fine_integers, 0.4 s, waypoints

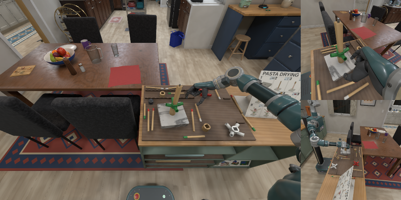R 546 -241 169, -35 35 -87, 69 72 1, 37, tips 16 11 124, 15 83 126, 7 44 74, -10 40 66, -21 39 60. Base. Head 0 50. Camera 132 -5 668, 64 0 -77, 0 -100 0
54573,-24144,16925,-9896,-24652,-2750,3697,1551,1128,12426,1510,8276,12552,653,4375,7389,-989,3991,6590,-2106,3909,5991,0,0,0,-5,8727

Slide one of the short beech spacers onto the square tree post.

46858,-36198,10008,-12262,-22857,-3801,3730,1546,1138,12427,1513,8288,12552,654,4376,7400,-995,3979,6578,-2073,3914,6006,-3,0,4,-33,8722
